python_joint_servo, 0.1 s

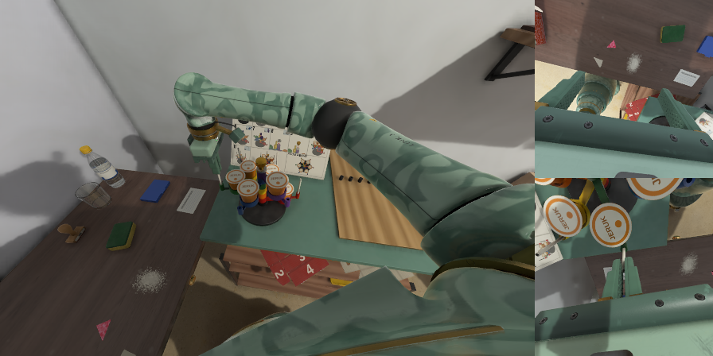R joints 88 9 -80 73 121 -119 38, 520 -21 207, 0 0 -100, -91 42 0, 5. L joints 112 78 -83 116 -130 141 -131, 361 387 347, 0 0 -100, 89 -45 0, 110. Torso joints 382. Base. Camera 125 -28 576, 62 -24 -75, -36 -93 0
right.servo_j([1.535, 0.159, -1.398, 1.275, 2.104, -2.071, 0.659])
right.gripper.move(0.005)
left.servo_j([1.958, 1.367, -1.450, 2.032, -2.273, 2.456, -2.282])
left.gripper.move(0.110)
torso.move(0.382)
base.move(0.000, 0.000, 0.000)

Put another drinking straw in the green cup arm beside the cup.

right.servo_j([1.535, 0.158, -1.398, 1.273, 2.104, -2.071, 0.658])
right.gripper.move(0.007)
